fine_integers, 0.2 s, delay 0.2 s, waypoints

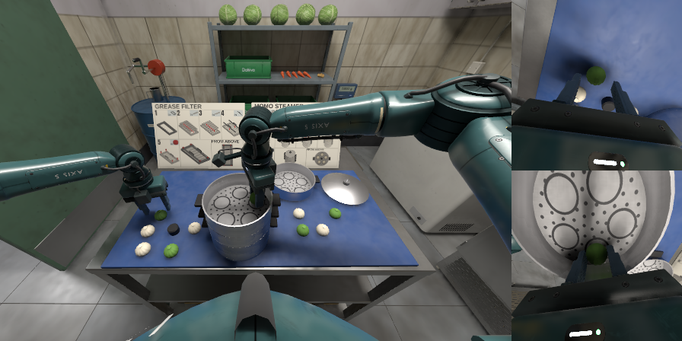R 427 -2 170, 0 0 -100, 95 32 0, 36. L 471 330 61, 1 0 -100, 27 -96 0, 56. Base. Head 0 40. Camera 114 0 526, 77 0 -64, 0 -100 0
42745,-235,16953,-18258,-25531,-44,3635,47144,33000,6061,-31100,-4270,-144,5631,0,0,0,-12,6976

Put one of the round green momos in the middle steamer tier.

42745,-235,15953,-18418,-25414,-102,3271,47344,33200,3261,-31044,-4477,-67,5019,26,-47,-4,-16,6976
